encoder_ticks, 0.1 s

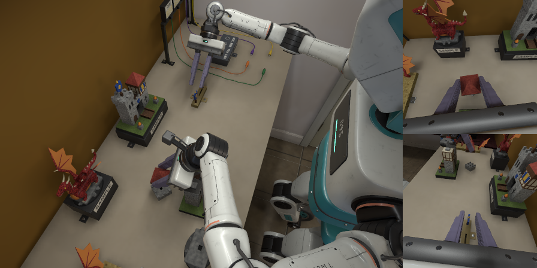R joints 67 38 -43 54 -79 94 -76, 592 -225 950, 3 72 -70, 100 -4 0, 29. L joints 113 37 -115 110 -112 68 85, 570 170 967, 57 6 -82, 11 -99 0, 49. Torso joints 335. Base. Camera 349 446 1715, 17 -51 -84, -95 -31 0
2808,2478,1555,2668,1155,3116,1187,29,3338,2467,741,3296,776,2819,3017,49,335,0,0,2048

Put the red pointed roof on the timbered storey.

2807,2478,1555,2669,1155,3115,1187,29,3378,2423,769,3327,822,2853,3043,39,336,0,0,2048
